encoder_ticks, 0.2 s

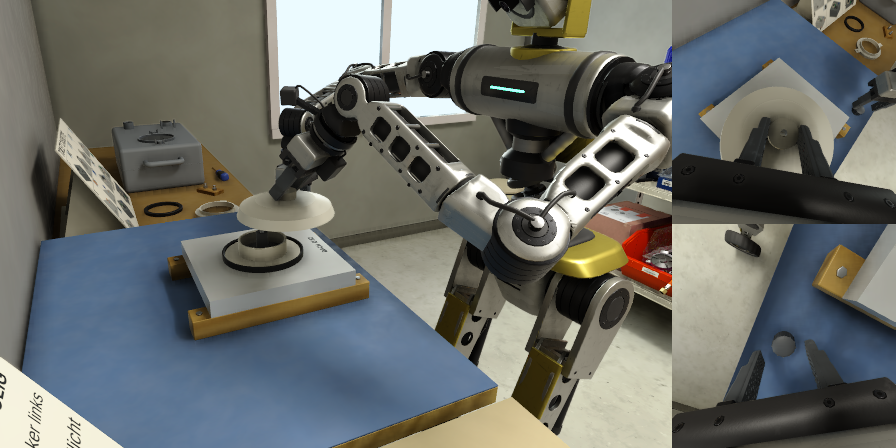R joints 4 82 -20 120 -105 80 -92, 318 -377 45, 0 0 -100, 82 57 0, 52. L joints 60 6 -56 99 -128 81 12, 459 -124 202, 31 -59 -75, -88 -47 0, 35. Torso joints 442. Base. Camera 778 603 457, -46 -81 -37, -87 49 1
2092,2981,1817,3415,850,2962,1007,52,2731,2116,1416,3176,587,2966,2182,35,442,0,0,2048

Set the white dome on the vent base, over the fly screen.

2092,2981,1818,3416,851,2962,1007,52,2753,2043,1393,3059,572,2917,2151,30,442,0,0,2048
